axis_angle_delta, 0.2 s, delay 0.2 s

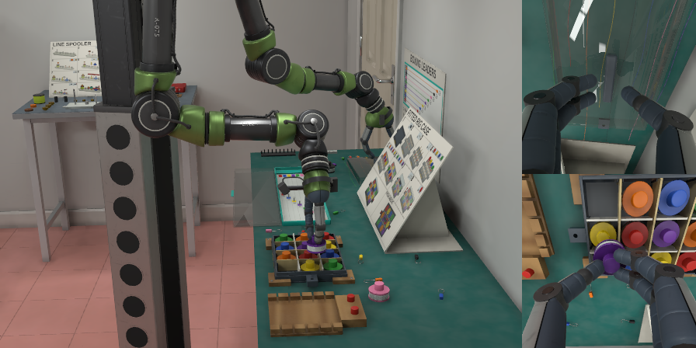R 379 -194 99, 1 0 -100, -33 94 0, 9, tips 0 -13 144, 12 14 147, -12 12 146. L 457 552 72, 0 -1 -100, 95 31 0, 28, tips 0 23 146, 12 -22 147, -12 -22 147. Base. Camera 611 -1600 721, -23 92 -32, 97 24 -3

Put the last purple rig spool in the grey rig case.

right position: -6.2 -2.7 -1.5; rotation: -0.05 0.07 -1.00 4.3; gripper: 0.0; thumb: 0.0 1.3 -0.5; index: 0.0 -1.2 -0.5; middle: 0.0 -1.0 -0.4
left position: 0.0 0.0 0.0; gripper: 2.8; thumb: 0.0 0.0 0.0; index: 0.0 0.0 0.0; middle: 0.0 0.0 0.0
base: 0.0 0.0 0.0
